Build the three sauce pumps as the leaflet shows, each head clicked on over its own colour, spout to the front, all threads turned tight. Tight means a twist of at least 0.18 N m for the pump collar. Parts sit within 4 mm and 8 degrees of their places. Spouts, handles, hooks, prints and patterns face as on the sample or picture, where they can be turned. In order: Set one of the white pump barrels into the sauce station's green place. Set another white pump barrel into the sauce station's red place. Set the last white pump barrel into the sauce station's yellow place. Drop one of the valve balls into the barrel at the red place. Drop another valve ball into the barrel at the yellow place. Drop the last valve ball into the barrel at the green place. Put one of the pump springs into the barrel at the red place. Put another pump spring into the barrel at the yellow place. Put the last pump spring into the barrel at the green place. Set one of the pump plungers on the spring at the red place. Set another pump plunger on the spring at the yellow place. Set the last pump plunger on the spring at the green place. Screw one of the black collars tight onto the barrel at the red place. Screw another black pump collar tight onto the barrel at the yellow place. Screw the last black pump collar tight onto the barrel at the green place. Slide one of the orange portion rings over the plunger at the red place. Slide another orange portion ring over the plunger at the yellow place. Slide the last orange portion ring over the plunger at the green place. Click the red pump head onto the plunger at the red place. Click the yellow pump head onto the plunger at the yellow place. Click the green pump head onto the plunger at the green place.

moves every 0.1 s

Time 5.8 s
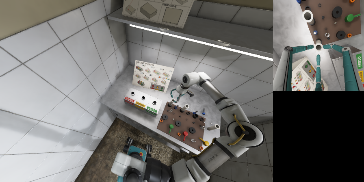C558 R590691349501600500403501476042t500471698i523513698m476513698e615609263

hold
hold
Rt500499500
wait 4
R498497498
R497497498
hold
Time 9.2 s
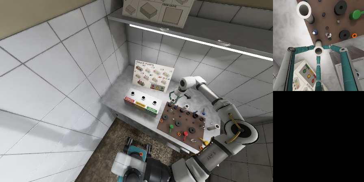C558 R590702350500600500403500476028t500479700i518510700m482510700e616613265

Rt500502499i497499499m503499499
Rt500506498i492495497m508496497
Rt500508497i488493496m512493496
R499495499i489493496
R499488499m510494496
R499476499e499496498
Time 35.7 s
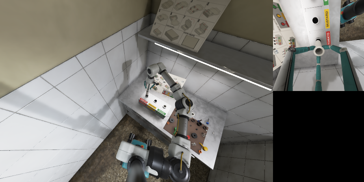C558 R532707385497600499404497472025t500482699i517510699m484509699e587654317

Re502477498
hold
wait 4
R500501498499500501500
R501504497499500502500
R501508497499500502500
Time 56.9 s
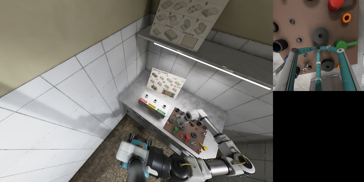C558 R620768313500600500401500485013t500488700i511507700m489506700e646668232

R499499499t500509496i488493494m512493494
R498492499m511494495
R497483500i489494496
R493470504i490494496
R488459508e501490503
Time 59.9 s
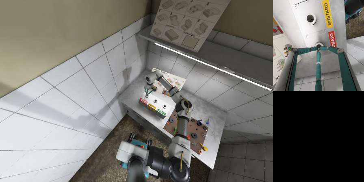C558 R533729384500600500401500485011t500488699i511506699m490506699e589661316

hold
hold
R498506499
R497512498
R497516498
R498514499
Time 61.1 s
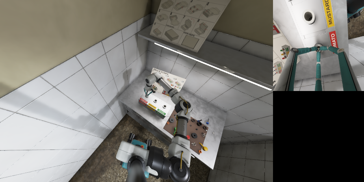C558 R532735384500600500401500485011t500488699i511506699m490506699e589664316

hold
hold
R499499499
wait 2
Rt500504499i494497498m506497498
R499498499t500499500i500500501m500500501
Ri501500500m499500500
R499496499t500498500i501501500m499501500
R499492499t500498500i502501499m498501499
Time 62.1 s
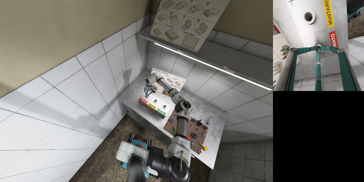C558 R532735384500600500401500485015t500486699i512507700m488507700e589664316

R501486498t500497500i502501500m498502500
R511478492t500494500i505503500m495503500
R524473485500499500500
R540475477
R551481470
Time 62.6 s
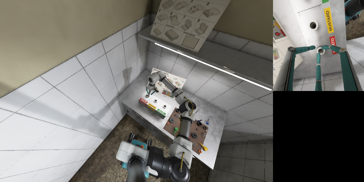C558 R540726380500600501401500485027t500480699i517510700m483510700e598660312

R557488467500499500500
R558492465
R558496465499498500500
R558499465
R558501466
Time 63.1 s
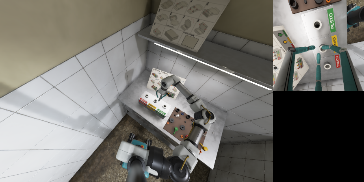C558 R566723366500600501402500483027t500480699i517510700m483510700e620659295

R558503466499499499500
R558504465e536499451
R558505465500498499500
R558505465500498500500
R558506465
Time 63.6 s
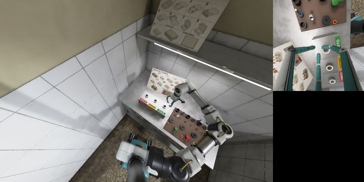C558 R592725351500600501402500480027t500480699i517510700m483510700e636660273

R558507466499499500500
R558508466
R558509466499499499500
R558509466500498499500
R558509466
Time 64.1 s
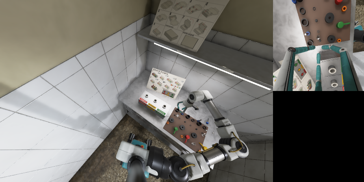C558 R619730336500600500402500479027t500480699i517510700m483510700e644661251

R558510466
R557511466500499500500
R557511466
R557512466500498499500
R558513467
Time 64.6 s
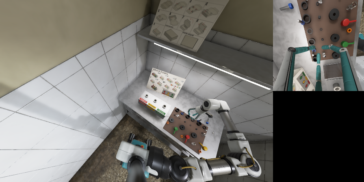C558 R645735322499600500403500477027t500480699i517510700m483510700e647661232

R557514466
R557514467500499500500
R557515466
R557515466500499499500
R556517466500499499500
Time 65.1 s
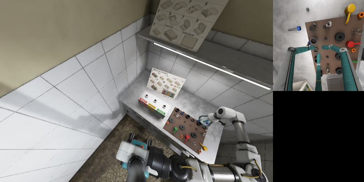C558 R672742307499600500403499475027t500480699i517510700m483510700e646661222

R556518467500498499500
R555520467
R554521468e501503505
R551524469500499499500
R547525473
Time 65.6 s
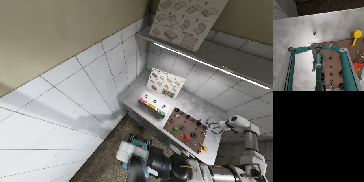C558 R697752294499600500404499473027t500480699i517510700m483510700e646662221

R534525479500499499500
R521521487
R508513493
hold
hold
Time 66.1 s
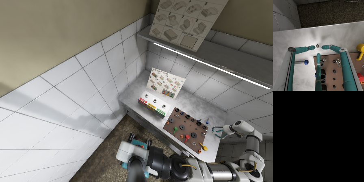C558 R707761288499600500404499472027t500480699i517510700m483510700e646665225

R498498499
hold
hold
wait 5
R499503500
R501509501
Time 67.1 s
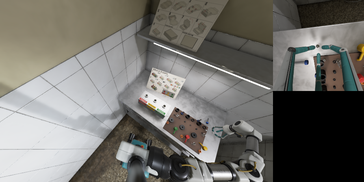C558 R707762288500600500404500472027t500480699i517510700m483510700e646665225

R502517501
R502521501
R499520500
R499515500
R498508499
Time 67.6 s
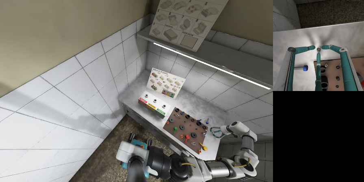C558 R708770288500600500404500472027t500480699i517510700m483510700e645669229

hold
hold
hold
Rt500505500i496497500m504497500
hold
R498499500t500505500i496497500m504497500
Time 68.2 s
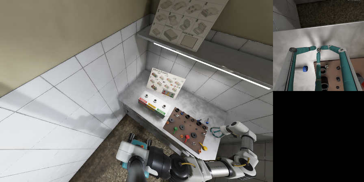C558 R708771289500600500404500472019t500484699i514508700m486508700e645669229

Rt500505500i495497500m505497500
Rt500505500
Rt500505500i495498500m505498500
R498499499t500502499i496498498m504498498
Rt500506497i491495496m509495496
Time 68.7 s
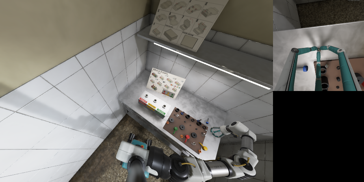C558 R708771289500600500404500472013t500488700i512507700m489507700e646669230

Rt500508497i489493495m511493495
Rt500508497i489494496
R498495499m510494496
R497488499
R491478503
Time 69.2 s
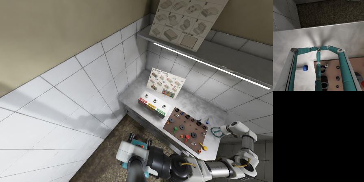C558 R708769288500600500404500472011t500489699i511506699m489506699e645669229

R481468509
R468463516
R457462522
R449465525
R445468527
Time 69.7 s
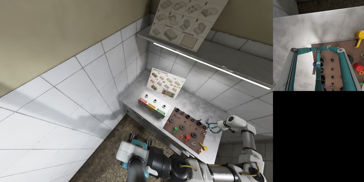C558 R692754297501600500404501472011t500489699i511506699m489506699e646663222

R443472528
R442474530
R441476530
R441477530
R441478530e501498515
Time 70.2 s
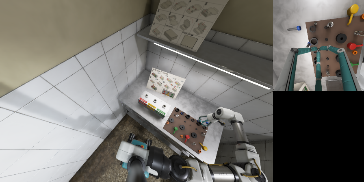C558 R666744310500600500404501472011t500489699i511506699m489506699e646661223

R441480530e501497520
R441481530
R441482530
R440483530m511495496
R440483530
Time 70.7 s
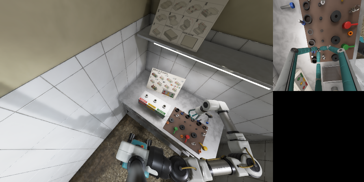C558 R641736324500600500404500472011t500489699i511506699m489506699e646660234

R440484530
R440484530
R440485530e493499541
R440486530e491497543
R439487531
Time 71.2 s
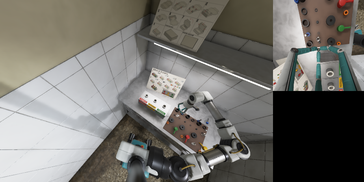C558 R614730337500600500404500472011t500489699i511506699m489507699e644660252

R439488531
R439489531
R440489530
R439490530
R439491531
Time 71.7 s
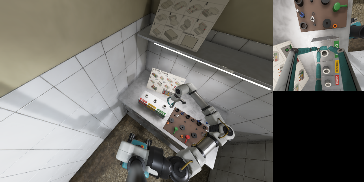C558 R588726351500600500404500472011t500489699i511506699m489507699e635660274

R439493531
R439495531
R440498530
R443502529
R452507524
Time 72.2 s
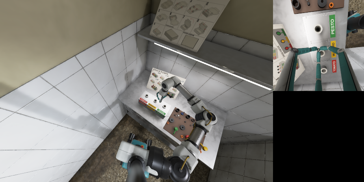C558 R562725364500600499404500472011t500489699i511506699m489507699e620660295

R465511516
R480511508
R491506503
hold
hold
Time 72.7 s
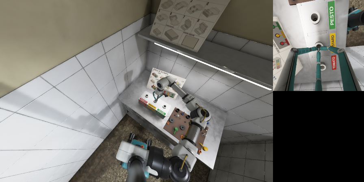C558 R556729368500600500404500472011t500489699i511506699m489507699e614662301

R499499499
Rt500506498m511494496
hold
hold
R499500499
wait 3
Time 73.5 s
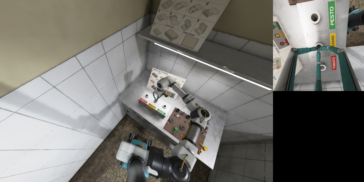C558 R556729368500600500404500472011t500489699i511506699m489506699e614662301

R498505499e501500499
R498511499
R498515499
R498514499
R498509499
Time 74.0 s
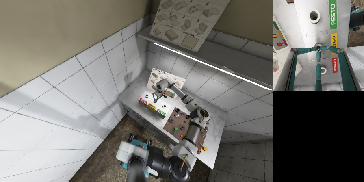C558 R556734367500600500404500472011t500489699i511506699m489506699e614663300

hold
hold
hold
Rt500505499i492495497m508495497
R499498499t500502500i497498499m503498499
R499497499t500499500i501500500m499500500
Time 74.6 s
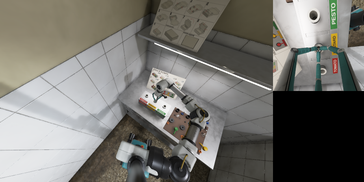C558 R556735367500600500404500472012t500488699i511506699m489506699e614664300

R499496499i501501500m499501500
R499492499t500498499i502501500m498501500
R501487498500499500500t500498500i502501500m498501500
R510481493500498500500t500497500i503502500m497502500
R521478487500497500500t500497500
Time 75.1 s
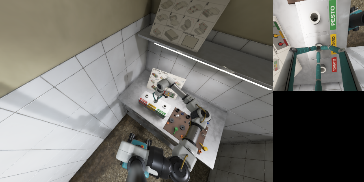C558 R557731367500600500404500471018t500485699i514508699m486508700e615662299

R536480479500497500500t500497500
R547485473500496500500
R553492469500495500500
R555496467500495500500
R555500467500495499500
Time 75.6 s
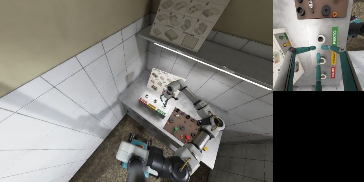C558 R577726356500600501406500465023t500482699i516509700m485509700e630660284

R555502468499495499500
R555504468499495499500
R555505468499495500500
R555506468500496500500
R555507468500496500500
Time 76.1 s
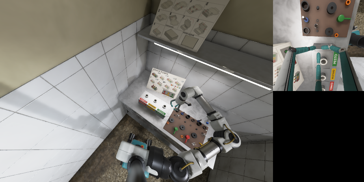C558 R602728342500600500409500458023t500482699i516509700m485509700e641661262

R555509468500495499500e515499450
R555509468500495499500e512498452
R554510468500495499500e509498455
R554510468500495500500e507499456
R554511468500495500500e505499458
